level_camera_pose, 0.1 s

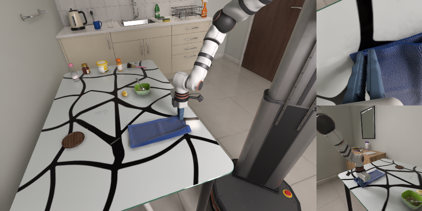R 86 535 625, 0 100 -1, 26 -1 -97, 7. Camera 553, -3 59 81, 100 5 0
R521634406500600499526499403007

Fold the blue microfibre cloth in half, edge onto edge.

R521633407500600500526500403000
